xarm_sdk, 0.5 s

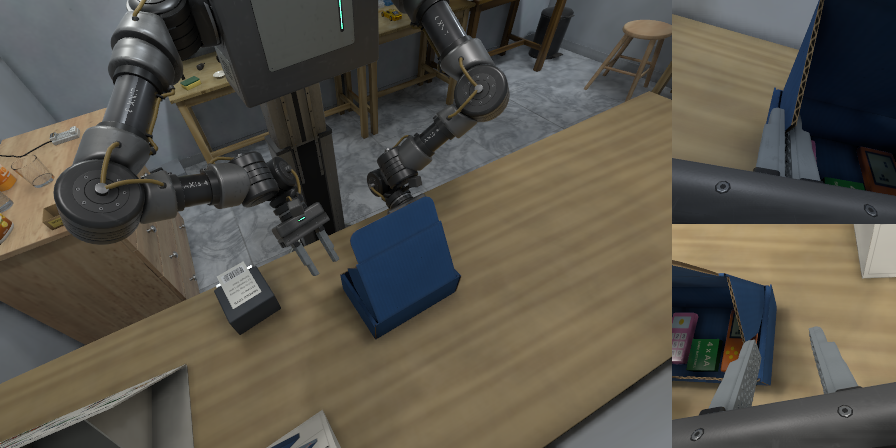R 449 -184 180, 73 9 -68, 20 -98 8, 45. L 498 79 109, 96 1 -28, 1 -100 1, 2. Base. Camera 834 -292 762, -61 24 -76, 48 87 -11
right.set_servo_cartesian([449.1, -184.3, 180.0, 173.3, -46.6, 16.4])
right.set_gripper_position(346)
left.set_servo_cartesian([497.9, 78.7, 108.6, 178.3, -73.5, 2.1])
left.set_gripper_position(16)
base.move(0.0, 0.0, 0.0)

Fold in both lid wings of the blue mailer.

right.set_servo_cartesian([456.5, -180.8, 197.2, 172.0, -41.8, 26.0])
left.set_servo_cartesian([498.0, 78.9, 108.6, 178.1, -73.7, 2.5])
left.set_gripper_position(0)
